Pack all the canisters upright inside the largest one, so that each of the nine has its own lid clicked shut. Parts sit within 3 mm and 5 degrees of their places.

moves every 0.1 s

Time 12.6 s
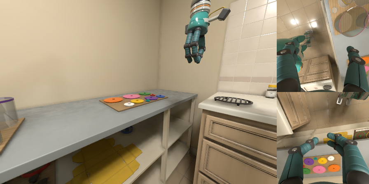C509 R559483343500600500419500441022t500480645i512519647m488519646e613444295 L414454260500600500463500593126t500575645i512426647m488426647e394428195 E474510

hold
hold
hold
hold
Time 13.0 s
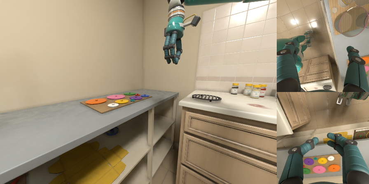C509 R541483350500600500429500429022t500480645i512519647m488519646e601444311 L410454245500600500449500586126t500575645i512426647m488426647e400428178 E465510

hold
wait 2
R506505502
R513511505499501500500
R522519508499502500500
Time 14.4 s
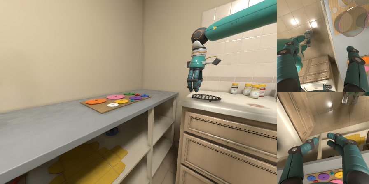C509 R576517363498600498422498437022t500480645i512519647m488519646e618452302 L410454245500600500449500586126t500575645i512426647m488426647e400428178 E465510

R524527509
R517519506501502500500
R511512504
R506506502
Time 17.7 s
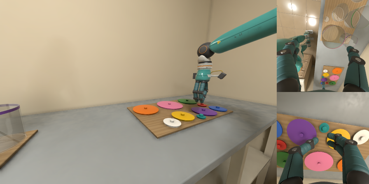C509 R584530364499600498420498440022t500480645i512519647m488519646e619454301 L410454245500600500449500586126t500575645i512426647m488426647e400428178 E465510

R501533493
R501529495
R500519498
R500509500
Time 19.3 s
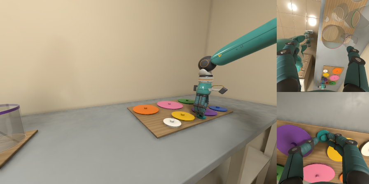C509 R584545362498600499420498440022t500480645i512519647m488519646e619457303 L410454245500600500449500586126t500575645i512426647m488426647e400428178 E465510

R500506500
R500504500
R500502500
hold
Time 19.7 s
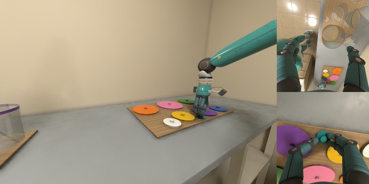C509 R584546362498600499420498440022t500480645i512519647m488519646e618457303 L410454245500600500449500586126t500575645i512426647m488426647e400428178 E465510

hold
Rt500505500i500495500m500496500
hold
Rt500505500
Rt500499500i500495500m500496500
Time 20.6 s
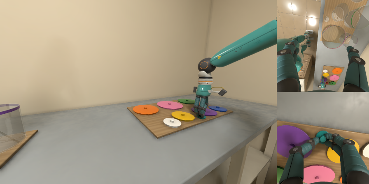C509 R584546362498600499420498440014t500482646i512514646m488512646e618457303 L410454245500600500449500586126t500575645i512426647m488426647e400428178 E465510

Rm500496501
Rm500496501
Rm500496501
R501502500t500502500i500499500m500499500
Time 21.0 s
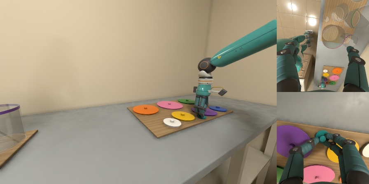C509 R584546362498600500420498440013t500481646i512515646m488508647e618457303 L410454245500600500449500586126t500575645i512426647m488426647e400428178 E465510

Rt500507498i500496499m500497498
hold
R500501500
R499499499t500505498
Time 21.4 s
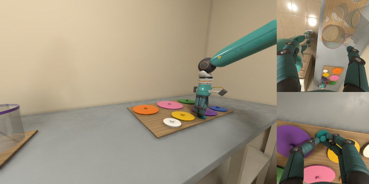C509 R585546362499600500420499440010t500483645i512514646m488507646e618457303 L410454245500600500449500586126t500575645i512426647m488426647e400428178 E465510

R499493499i500497499m500497499 L500500500
R497482500t500504499i500496499m500496499
R489473497t500505498i500495498m500495498
R474466492t500506498
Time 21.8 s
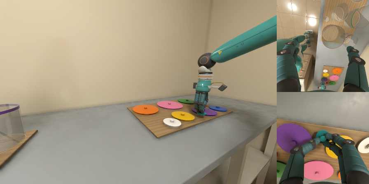C509 R582540361498600500420498440007t500485645i512513646m488506646e619455301 L410454245500600500449500586126t500575645i512426647m488426647e400428178 E465510

R460463488t500507497i500494498m500495498
R450463484t500508497i500494498
R446466480t500509497i500493498m500495498
R445468476i500492497m500495498
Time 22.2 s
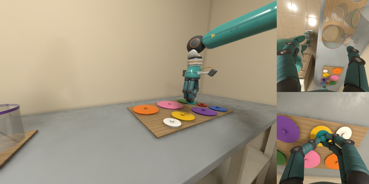C509 R563524354498600500420499440006t500486644i512513646m488505645e616453303 L410454245500600500449500586126t500575645i512426647m488426647e400428178 E465510

R446470473t500510496i500491497m500494498e481494514
R447471470t500511495i500490496m500493497e478492515 Le501500500
R448472466i500489496m500493497e476492515
R451478461499500499500t500512495i500488496m500493497e474495516
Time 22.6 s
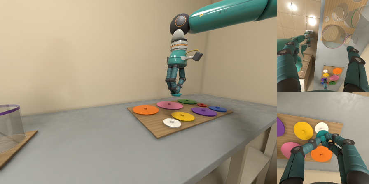C509 R540512341499600499420499440005t500487644i512513646m488503645e607451310 L409455246500600499449500586126t500575645i512426647m488426647e399428179 E465510

R453473460i500488495e474490513
R456476456
R460480457
R466480462
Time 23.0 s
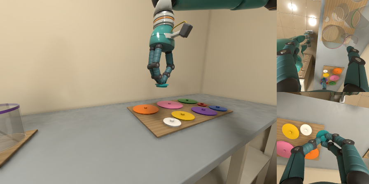C509 R523502325499600499420499440003t500487644i512513646m488501644e595446315 L410454245500600500449500586126t500575645i512426647m488426647e399428179 E465510

R475486469t500512495i500487495m500496499
R483491479
R490494488
R496497495t500512495i500486495
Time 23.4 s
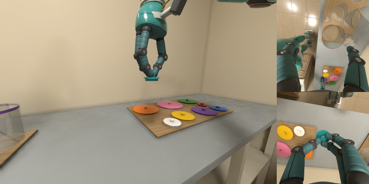C509 R513496312499600499420499440003t500487644i512513646m488501645e587444317 L410454245500600500449500586126t500575645i512426647m488426647e400428179 E465510

hold
hold
Rt500513495i500485494
B501502506
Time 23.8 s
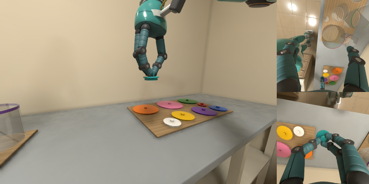C509 R512496312499600499420498440002t500487644i512513647m488501645e587444317 L410454245500600500449500586126t500575645i512426647m488426647e400428178 E465510

B503507519
B505513535
R497500499 B506519548
B508523560
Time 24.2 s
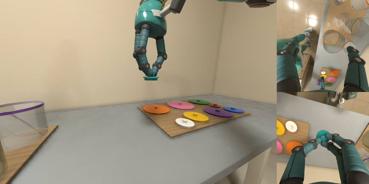C509 R512496312499600499420498440002t500488645i512513647m488500645e587444317 L410454245499600500449500586126t500575645i512426647m488426647e399428178 E465510

Ri500484493m500497499 B509525568
B510527571
B509527571
B509525567
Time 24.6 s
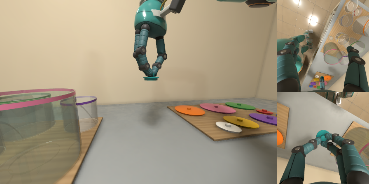C509 R512496312499600499420498440002t500488645i512513647m488500645e587444317 L410454245500600500449500586126t500575645i512426647m488426647e400428178 E465510

B508522559
B506518548
B504512534
B502506518
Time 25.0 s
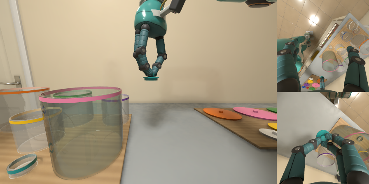C509 R512496312499600499420499440002t500488645i512513647m488500645e588444317 L410454245500600500449500586126t500575645i512426647m488426647e400428179 E465510

B502503509
B504503514
B509507528
Rm500498499 B513512544
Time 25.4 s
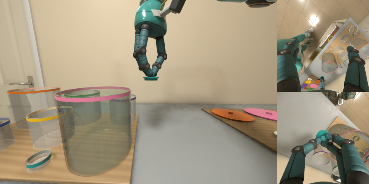C509 R512496312499600499420498440002t500488645i512513647m488500645e584444318 L410454245499600500449500586126t500575645i512426647m488426647e398428177 E465510

B517516557
B519518565
B520520570
B520520571
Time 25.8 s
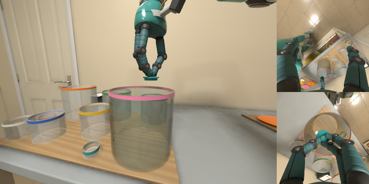C509 R512496312499600499420498440002t500488645i512513647m488501645e583444319 L410454245500600500449500586126t500575645i512426647m488426647e399428175 E465510

B519519569
Ri500483492m500499499 B517517563
B514514552
B511510540
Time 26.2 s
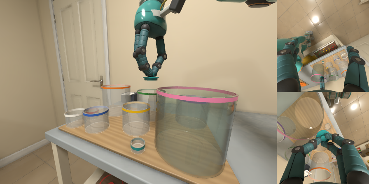C509 R512496312499600499420499440002t500488645i512513646m488501645e588443317 L410454245500600500449500586126t500575645i512426647m488426647e400428178 E465510

B507506525
hold
hold
hold
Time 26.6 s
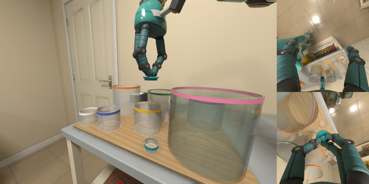C509 R512496312499600499420499440002t500488645i512513646m488501645e588444317 L410454245500600500449500586126t500575645i512426647m488426647e400428178 E465510

hold
hold
R499500500500499500500
R500501500500493500500
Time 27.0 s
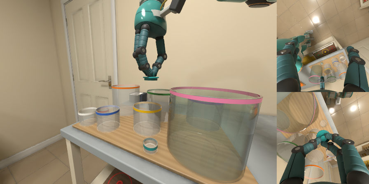C509 R512496312499600499421498439002t500488645i512513646m488501645e587444317 L410454245500600500449500586126t500575645i512426647m488426647e400428178 E465510

R501502500500486500500
R500503499500475500500m500499500
R500504499499466500500
R500505499499458500500
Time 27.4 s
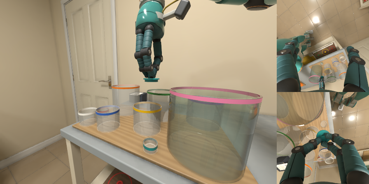C509 R513497312499600498446498416002t500488645i512513646m488501645e587445318 L410454245500600500449500586126t500575645i512426647m488426647e400428179 E465510

R500505499499454500500
R500505499500451501500e498505502
R500506499500451501500e500503501
R500505499499452500500
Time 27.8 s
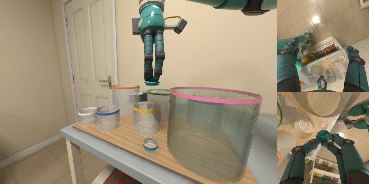C509 R513500311500600499513499401002t500488645i512513646m488501645e586448319 L410454245500600500449500586126t500575645i512426647m488426647e400428178 E465510

R500506499499451500500
R500506499500451500500
R500506498500451500500
R500505498499451500500i500482491m500500501
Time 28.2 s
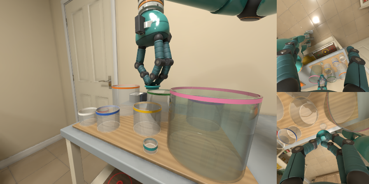C509 R513502311501600499569499428002t500488645i512513646m488501645e585451320 L410454245500600500449500586126t500575645i512426647m488426647e400428178 E465510

R500505499499451500500e500503501
R501506499499452500500
R500506499499451500500
R500507498499451500500
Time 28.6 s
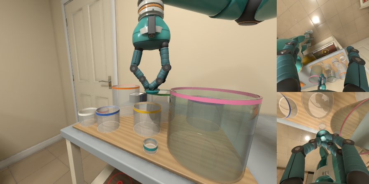C509 R513505310502600500600498501002t500487645i512513646m488501646e585453321 L410454245500600500449500586126t500575645i512426647m488426647e400428178 E465510

R500506499500451501500
R501505499500451501500
R501506499499451500500e501504501
R500507498499451500500
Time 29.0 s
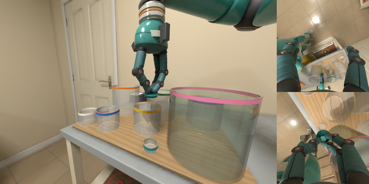C509 R513507310501600501574498567002t500487645i512513646m488501646e585456322 L410454245500600500449500586126t500575645i512426647m488426647e400428178 E465510

R500507499499452500500
R500506499499451500500
R501506499499451500500
R500507498500451501500e502505500
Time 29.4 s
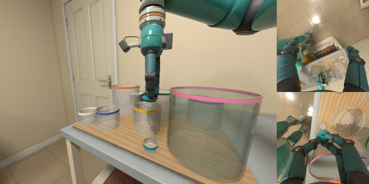C509 R513510309500600501511499599002t500487645i512513646m488501646e586459323 L410453245500600500449500586126t500575645i512426647m488426647e399428179 E465510

R500507498500451501500e502505500
R500507499499453500500e502505500
R500508499499456500500
R500510500500462500500
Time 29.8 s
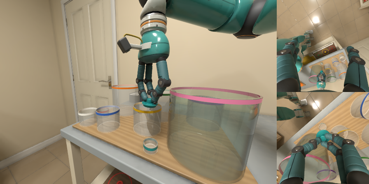C509 R513513309499600501445498584002t500487645i512513646m488501646e587462322 L410454245500600500449499586126t500575645i512426647m488426647e400428178 E465510

R501516499500470500500
R501527500500482500500
R500538499500492500500
R500542499500497500500
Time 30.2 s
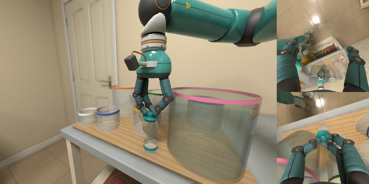C509 R513525309499600501423498564002t500487645i512513646m488501646e587468323 L410454245500600500449500586126t500575645i512426647m488426647e400428178 E465510

R500540500
R501531500
R500519500
R500509500
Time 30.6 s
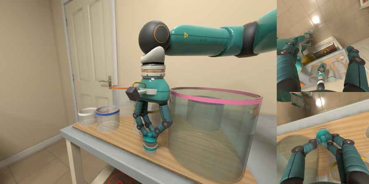C509 R513537309499600501422498563002t500487645i512513646m488501646e587475324 L410454245500600500449500586126t500575645i512426647m488426647e400428178 E465510

hold
R500501500
hold
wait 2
R501500501
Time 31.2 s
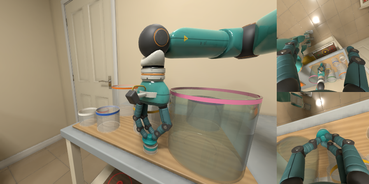C509 R513539309499600501422498563002t500487645i512513646m488501646e587476324 L410454245500600500449500586126t500575645i512426647m488426647e400428178 E465510

R502501502499500499500
R502503502
R501504501
R500505500e499498501
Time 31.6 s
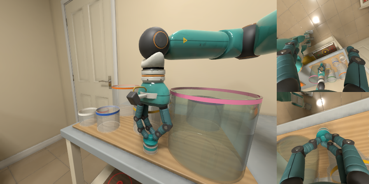C509 R514540309499600500422499563002t500487645i512513646m488501646e587476323 L410454245500600500449500586126t500575645i512426647m488426647e400428178 E465510

R500505500e499499501
R500505500
R500505500
R500506500
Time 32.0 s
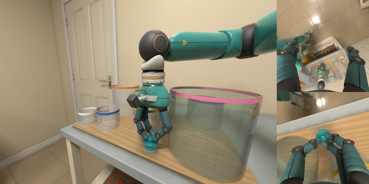C509 R514542309499600501422499563002t500487645i512513646m488501646e587476324 L410453245500600500449500586126t500575645i512426647m488426647e400428179 E465510

R500507500t500513494i500483493
R501510500i500484494
R501512500
R501512500i500488496m500494495
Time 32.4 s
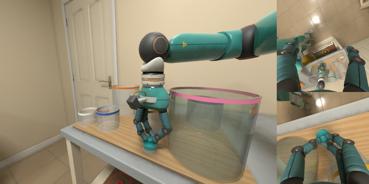C509 R513542310499600501422499563002t500487644i512513646m488500646e587476324 L410454245500600500449500586126t500575645i512426647m488426647e399428179 E465510

hold
hold
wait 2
R501507500
R501503500
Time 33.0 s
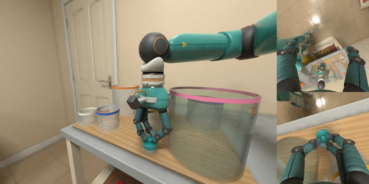C509 R514542309499600500422499563000t500488644i512513645m488497642e587476324 L410454245500600500449500586126t500575645i512426647m488426647e399428179 E465510

R500500500
R500496500
R500494500
R500492501t500509496m500499500
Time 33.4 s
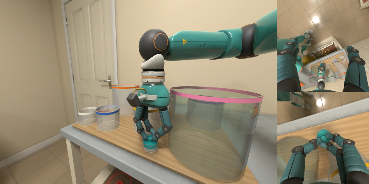C509 R514541309499600500422499563000t500489644i512515647m488497642e587475324 L410453245500600500449500586126t500575645i512426647m488426647e399428179 E465510

R500488500t500504499i500490497m500502502
R500482500t500503499i500491497m500503502
R500472500t500505498i500490497m500502501
R500463501t500507497i500489496m500500501
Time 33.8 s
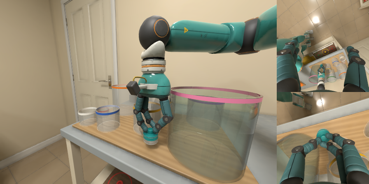C509 R514533309499600501422499563001t500488645i512515647m488498643e587472324 L410453245500600500449500586126t500575645i512426647m488426647e399428178 E465510

R500456501t500508497i500488496m500499500
R499455501
R497458505i500488496e497480498
R495466512t500510495i500487495m500498499e495484499
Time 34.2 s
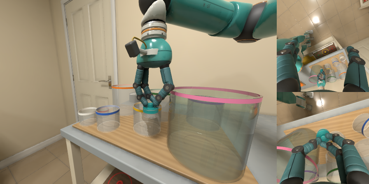C509 R513514310499600501422499563001t500488645i512514647m488498643e587463323 L410454245500600500449500586126t500575645i512426647m488426647e400428178 E465510

R491474524500501499500e491490501
R487482535499502499500
R484484543t500509496
R483486546500502500500
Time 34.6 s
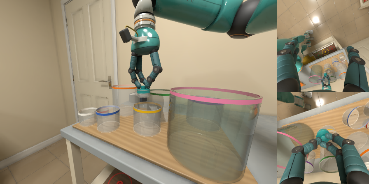C509 R509505321500600500423500564000t500488644i512514647m488497643e581461324 L410454245500600500449500586126t500575645i512426647m488426647e400428178 E465510

R483487547t500511495i500485494m500497499
R482488548501502500500t500513494i500484493m500496498
R483490545501502500500
R484492541501502500500t500512495i500484494
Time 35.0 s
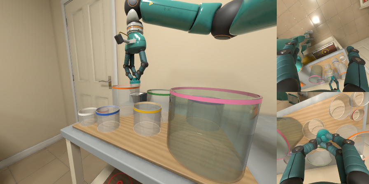C509 R501499344500600499425500567000t500488644i512514647m488497643e570461325 L410454245499600500449500586126t500575645i512426647m488426647e400428178 E465510

R487495534
R490496528501501500500
R493497520
R495499513t500508497i500487495m500500501
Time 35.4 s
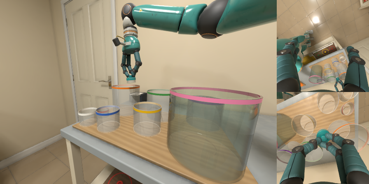C509 R496497356500600500426500568000t500488645i512514647m488497643e561460326 L410454245500600500449500586126t500575645i512426647m488426647e400428178 E465510

R498500507
hold
R500500500m500500499
hold
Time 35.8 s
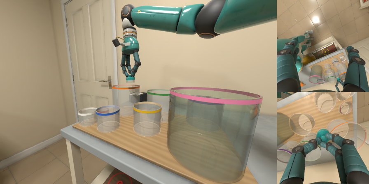C509 R496497358500600500426500568000t500488645i512514647m488497644e560460326 L410454245500600500449500586126t500575645i512426647m488426647e400428178 E465510

hold
B501500501
B503501503
B505502505
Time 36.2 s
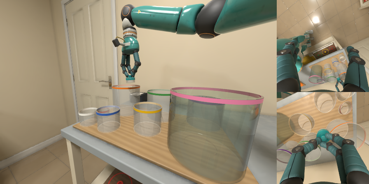C509 R496497358500600500426500568001t500488645i512514647m488497643e559460326 L410454245500600500449500586126t500575645i512426647m488426647e399428178 E465510

B508503507
B510504508
B511504510
B512505511
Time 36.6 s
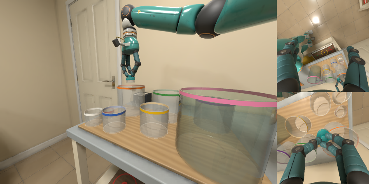C509 R496497358500600500426500568001t500488645i512514647m488497643e560460326 L410454245500600500449500586126t500575645i512426647m488426647e400428178 E465510

B514505512
B514506513
B514506513
B514506513
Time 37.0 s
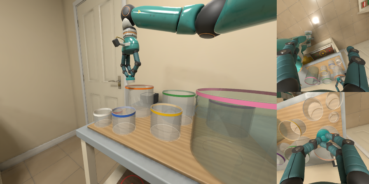C509 R496497358500600500426500568001t500488645i512514647m488497643e560460325 L410454245500600500449500586126t500575645i512426647m488426647e400428178 E465510

B514505513
B514505512
B512504511
B510504509
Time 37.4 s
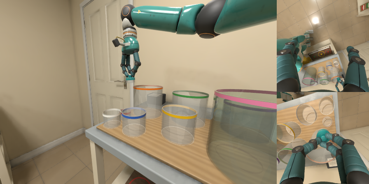C509 R496497358500600500426500568001t500488645i512514647m488497643e560460325 L410454245500600500449500586126t500575645i512426647m488426647e400428178 E465510

B508503508
B507503506
B505502504
hold
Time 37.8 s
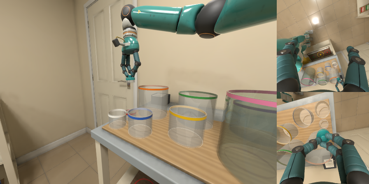C509 R496497358500600500426500568001t500488645i512514647m488497643e560460326 L410454245500600500449500586126t500575645i512426647m488426647e400428178 E465510

hold
hold
hold
hold
